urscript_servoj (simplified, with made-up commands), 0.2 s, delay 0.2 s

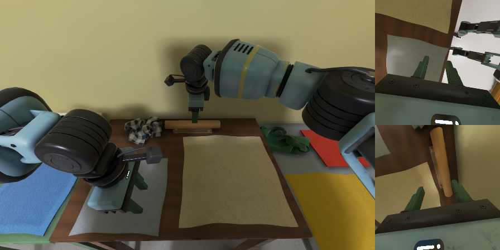R joints 119 7 -96 64 86 -81 -32, 631 -27 967, 21 -1 -98, 98 0 21, 68. L joints 122 44 -96 139 93 -74 3, 322 113 963, -1 -20 -98, -100 2 1, 43. Torso joints 425. Base. Head 0 45. Camera 186 0 1337, 71 0 -70, 0 -100 0
right: servoj([2.0811, 0.1265, -1.6725, 1.1160, 1.4968, -1.4099, -0.5650])
right: rq_move(97)
left: servoj([2.1285, 0.7725, -1.6700, 2.4178, 1.6223, -1.2909, 0.0501])
left: rq_move(156)
set_torso([0.425])
set_base([0.000, 0.000, 0.0000])
set_head([-0.0002, 0.7786])

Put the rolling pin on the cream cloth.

right: servoj([2.0159, 0.0267, -1.7053, 0.8841, 1.4709, -1.3195, -0.6816])
left: servoj([2.1274, 0.7727, -1.6707, 2.4177, 1.6212, -1.2897, 0.0507])
